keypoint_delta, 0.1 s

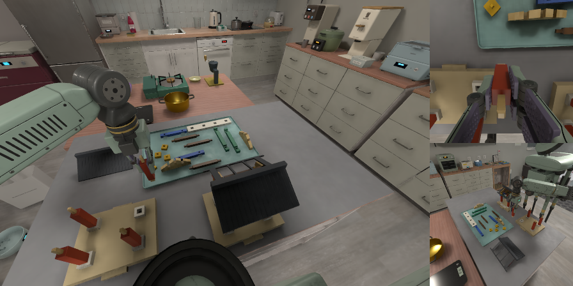R -208 371 281, 1 100 0, 95 -1 30, 19. Base. Camera 1333, 0 70 72, 100 0 0

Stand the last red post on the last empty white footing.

R481506453507500500493500496 B500500500
